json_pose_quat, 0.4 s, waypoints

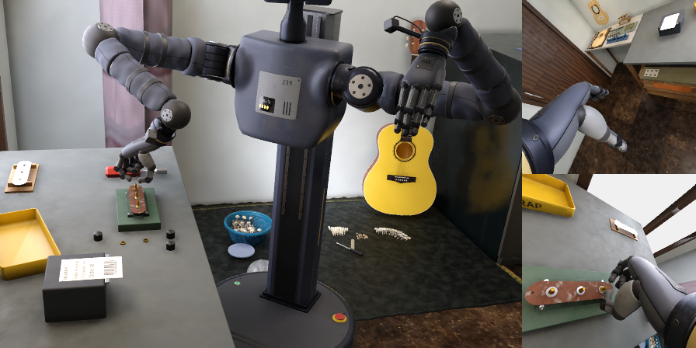R 430 -240 57, 0 0 -100, 19 -98 0, 7, tips 17 31 106, 18 63 108, 6 44 74, -10 40 66, -21 39 59. L 374 410 346, 0 0 -100, -100 0 0, 96, tips 15 12 123, 21 -106 124, 4 -106 125, -13 -107 122, -28 -104 102. Camera 1607 669 740, -83 -39 -40, -45 89 6
{"right": {"position": [0.430, -0.240, 0.057], "rotation": [0.002, -0.996, -0.094, -0.001], "gripper": 0.007, "thumb": [0.017, 0.031, 0.106], "index": [0.018, 0.063, 0.108], "middle": [0.006, 0.044, 0.074], "ring": [-0.010, 0.040, 0.066], "little": [-0.021, 0.039, 0.059]}, "left": {"position": [0.374, 0.410, 0.346], "rotation": [0.000, 0.707, -0.707, 0.000], "gripper": 0.096, "thumb": [0.015, 0.012, 0.123], "index": [0.021, -0.106, 0.124], "middle": [0.004, -0.106, 0.125], "ring": [-0.013, -0.107, 0.122], "little": [-0.028, -0.104, 0.102]}}

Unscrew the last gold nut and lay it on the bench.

{"right": {"position": [0.430, -0.240, 0.037], "middle": [0.006, 0.044, 0.075]}, "left": {"rotation": [0.000, 0.708, -0.706, 0.000]}}
